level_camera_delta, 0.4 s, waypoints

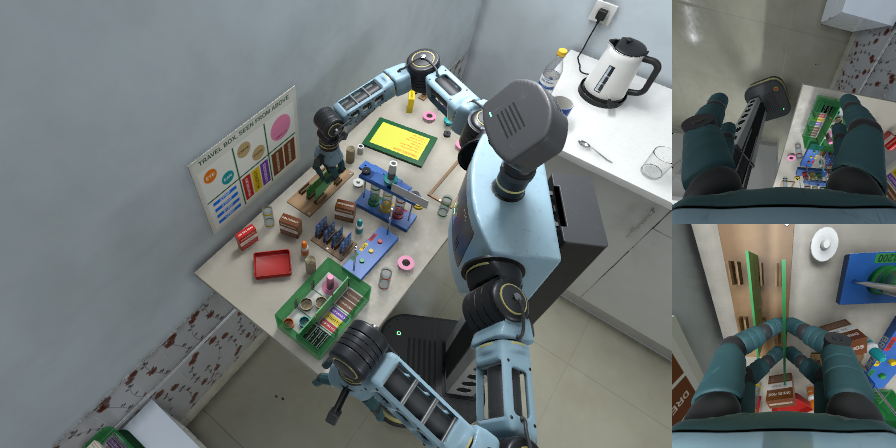R -7 1086 945, 0 100 0, 81 0 -58, 0, tips 19 -7 131, 19 7 131, -19 7 131, -19 -7 131. L 44 871 229, 0 100 1, -89 0 47, 112, tips 19 66 131, 19 -66 131, -19 -66 131, -19 66 131. Base. Camera 1190, 1 82 57, 100 -1 0

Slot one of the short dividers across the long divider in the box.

R500450393500449499500t500507497i500488495m500488494r500513494 L500500499 B500500500
